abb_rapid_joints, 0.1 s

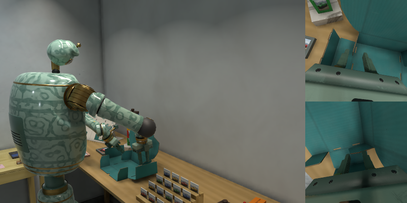R joints 60 37 -83 95 82 -90 6, 459 -182 842, 11 -1 -99, 98 -15 11, 36. L joints 60 22 -99 102 38 -90 114, 466 50 851, 64 -4 -76, -14 -99 -6, 41. Torso joints 388. Base. Camera -571 -1319 1459, 69 71 -17, 72 -70 -1
T_ROB_R: MoveAbsJ [60.4,37.0,-83.4,94.8,82.1,-90.1,5.7], vmax, fine, tool0;
T_ROB_R: g_MoveTo 36.0;
T_ROB_L: MoveAbsJ [60.1,22.2,-99.3,101.7,38.0,-89.7,114.1], vmax, fine, tool0;
T_ROB_L: g_MoveTo 41.4;
Set_torso [388.4];
Set_base [0.0,0.0,0.0];

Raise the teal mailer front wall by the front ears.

T_ROB_R: MoveAbsJ [60.2,36.7,-83.5,93.8,82.2,-89.9,5.3], vmax, fine, tool0;
T_ROB_R: g_MoveTo 36.1;
T_ROB_L: MoveAbsJ [56.1,26.4,-100.3,113.0,33.4,-98.2,121.2], vmax, fine, tool0;
T_ROB_L: g_MoveTo 43.9;
